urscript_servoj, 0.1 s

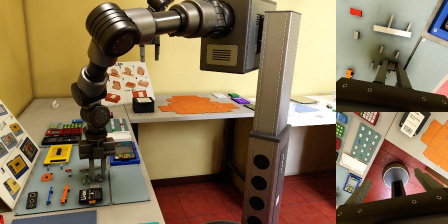R joints 128 -3 -133 95 -42 35 -173, 525 -43 335, 0 0 -100, 0 -100 0, 110. L joints 71 82 -120 102 -42 -12 -110, 286 567 14, 0 0 -100, -60 -80 0, 23. Torso joints 834. Base. Camera -372 1175 476, 52 -81 -27, -84 -54 2
servoj([2.2353, -0.0488, -2.3258, 1.6513, -0.7376, 0.6053, -3.0116]) # right
rq_move(0) # right
servoj([1.2346, 1.4227, -2.0922, 1.7856, -0.7346, -0.2129, -1.9256]) # left
rq_move(202) # left
set_torso([0.834])
set_base([0.000, 0.000, 0.0000])

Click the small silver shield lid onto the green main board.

servoj([1.2339, 1.4229, -2.0919, 1.7847, -0.7341, -0.2116, -1.9264]) # left
rq_move(255) # left
set_base([0.000, 0.000, -0.0004])
